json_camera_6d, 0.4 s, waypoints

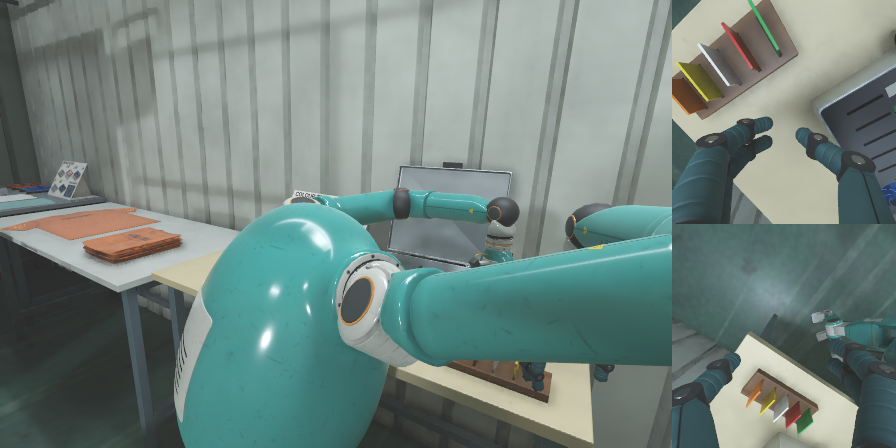R 360 233 552, -2 97 25, -99 1 -11, 96, tips 0 -57 146, 12 56 147, -12 56 147. L 386 202 877, -1 98 19, -35 -18 92, 25, tips 0 22 145, 12 -20 146, -12 -20 147. Base. Camera 511, 1 -97 -25
{"right": {"position": [0.360, 0.233, 0.552], "rotation": [0.109, 0.247, -0.963, -0.994, 0.011, -0.110], "gripper": 0.096, "thumb": [0.000, -0.057, 0.146], "index": [0.012, 0.056, 0.147], "middle": [-0.012, 0.056, 0.147]}, "left": {"position": [0.386, 0.202, 0.877], "rotation": [-0.936, 0.057, -0.347, -0.351, -0.185, 0.918], "gripper": 0.025, "thumb": [0.000, 0.022, 0.145], "index": [0.012, -0.020, 0.146], "middle": [-0.012, -0.020, 0.147]}, "base": [0.000, 0.000, 0.000]}

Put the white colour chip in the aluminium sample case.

{"right": {"position": [0.359, 0.233, 0.553], "rotation": [0.109, 0.247, -0.963, -0.994, 0.011, -0.110], "gripper": 0.097, "thumb": [0.000, -0.058, 0.146], "index": [0.012, 0.057, 0.146], "middle": [-0.012, 0.056, 0.146]}, "left": {"position": [0.376, 0.210, 0.852], "rotation": [-0.921, 0.053, -0.386, -0.389, -0.188, 0.902], "gripper": 0.025, "thumb": [0.000, 0.021, 0.146], "index": [0.012, -0.021, 0.147], "middle": [-0.012, -0.021, 0.147]}, "base": [0.000, 0.000, 0.000]}
